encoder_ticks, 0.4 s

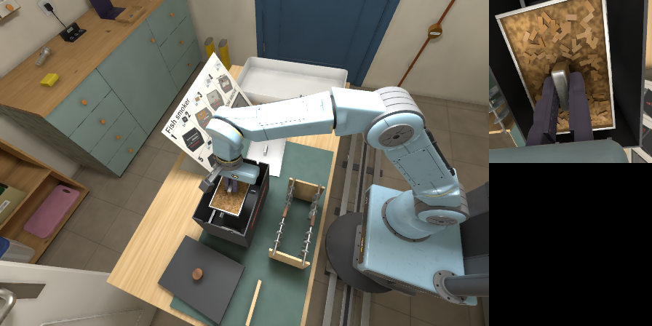R joints -3 36 16 66 -17 88 77, 641 179 222, 0 32 -95, 100 1 1, 12. Torso joints 460. Camera 464 389 785, 25 -45 -86, -94 -34 -9
2013,2459,2227,2798,1856,3048,2925,12,460

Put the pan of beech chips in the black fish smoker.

2017,2489,2222,2905,1922,2883,2951,0,460
